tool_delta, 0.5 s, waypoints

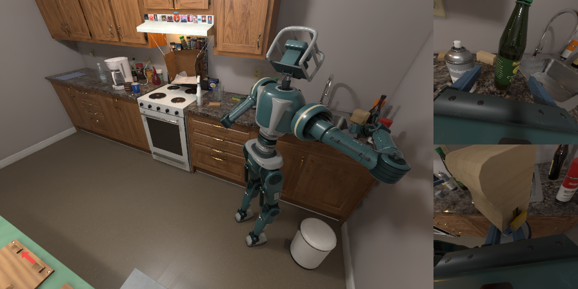R 789 536 894, 15 46 87, 99 0 -16, 21. L 398 605 1507, 77 20 61, 62 2 -79, 101. Base. Camera 1698, 1 59 81, 100 -1 0

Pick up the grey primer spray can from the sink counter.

R500500500500500500479 L485440498542494489500 B500500500
